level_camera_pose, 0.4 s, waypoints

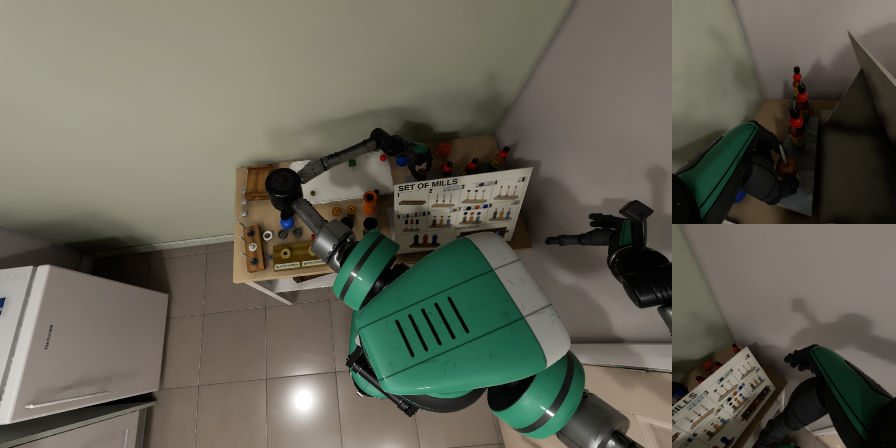R 433 631 216, -32 84 44, 90 13 42, 96, tips 15 -12 123, 21 106 124, 4 106 125, -13 107 122, -28 104 102. L 212 939 548, 27 89 -36, -80 0 -60, 18, tips 15 -23 124, 15 -68 125, 7 -44 69, -10 -41 61, -22 -40 55. Base. Camera 1070, -9 93 36, 100 9 0
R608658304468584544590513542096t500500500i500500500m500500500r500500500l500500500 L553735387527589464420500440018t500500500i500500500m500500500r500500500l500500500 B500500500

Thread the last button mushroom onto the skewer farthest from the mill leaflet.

L553738387527589464420500440003t500495499i500504499m500500501r500501500
